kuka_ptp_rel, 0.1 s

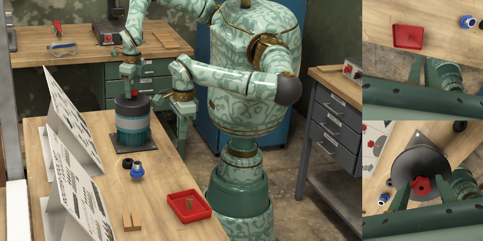R joints 118 9 -122 90 138 -76 130, 458 -28 212, -1 -1 -100, -64 -77 1, 52. L joints 103 76 -94 114 131 -114 77, 393 385 241, 0 0 -100, 3 -100 0, 10. Torso joints 400. Base. Camera 821 1706 979, -27 -85 -45, -96 29 4

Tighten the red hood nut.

R: PTP_REL {A1 -1.01, A2 0.73, A3 1.34, A4 0.19, A5 -1.08, A6 -1.19, A7 -4.87}
L: PTP_REL {A1 0.01, A2 -0.13, A3 -0.02, A4 -0.04, A5 0.02, A6 -0.03, A7 0.11}
L: GRIP(9.8)
